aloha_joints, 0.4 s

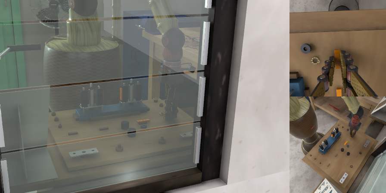R joints -13 29 35 81 0 34 107, 619 137 44, 0 0 -100, 100 -6 0, 12. Torso joints 257. Base. Camera 1772 -566 596, -83 43 -34, 45 89 2
[-0.229, 0.511, 0.615, 1.410, -0.002, 0.598, 1.860, 0.09, 0.257, 0.000, 0.000, 0.000]

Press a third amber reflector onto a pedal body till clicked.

[-0.167, 0.437, 0.619, 1.466, 0.078, 0.610, 1.734, 0.00, 0.257, 0.000, 0.000, 0.000]
